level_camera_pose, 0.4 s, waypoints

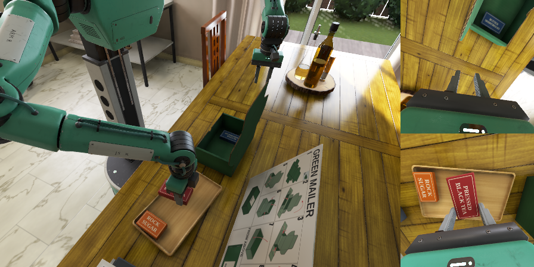R -44 613 352, 0 100 0, 38 0 92, 54. L 260 475 793, -1 100 -1, -97 0 22, 34. Base. Camera 688, 1 70 71, 100 -1 0
R489653338500600500538500592054 L565619448499600499403500522034 B500500500

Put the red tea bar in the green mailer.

R505640372500600500544500590052
